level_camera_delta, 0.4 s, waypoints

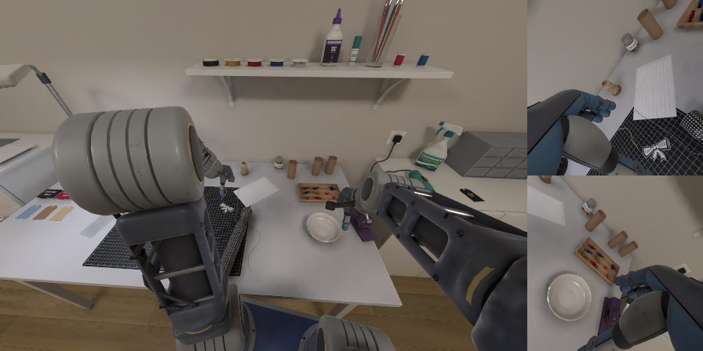R 230 412 319, 0 100 0, 21 0 98, 81, tips 13 -10 103, 18 89 104, 3 90 105, -11 90 102. L -145 477 505, 0 100 0, -21 0 -98, 81, tips 13 10 103, 18 -89 104, 3 -89 105, -11 -90 102. Camera 698, 0 65 76, 100 0 0

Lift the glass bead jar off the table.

R500501500 L511510520501497502498t500496501i500505501m500505500r500505500
